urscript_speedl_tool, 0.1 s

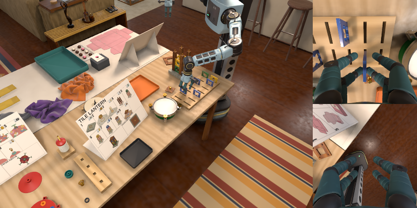R 96 882 1950, 0 100 0, 5 0 100, 36, tips 19 -26 131, 19 26 131, -19 26 131, -19 -25 131. L 200 1069 1172, 0 100 0, -70 0 -71, 31, tips 19 24 131, 19 -23 131, -19 -9 128, -19 9 127. Base. Camera 1157, -1 72 69, 100 1 0

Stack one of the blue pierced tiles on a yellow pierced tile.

speedl(in_tool([0.000, 0.000, 0.000, 0.00, 0.00, 0.00]), a=5) # right
rq_move(172) # right
set_thumb([0.000, 0.000, 0.000]) # right
set_index([0.000, 0.000, 0.000]) # right
set_middle([0.000, 0.000, 0.000]) # right
set_ring([0.000, 0.000, 0.000]) # right
speedl(in_tool([-0.054, -0.064, -0.221, 0.00, 0.00, 0.00]), a=5) # left
rq_move(185) # left
set_thumb([0.000, 0.000, 0.000]) # left
set_index([0.000, 0.000, 0.000]) # left
set_middle([0.000, 0.000, 0.000]) # left
set_ring([0.000, 0.000, 0.000]) # left
set_base([0.000, 0.000, 0.00])
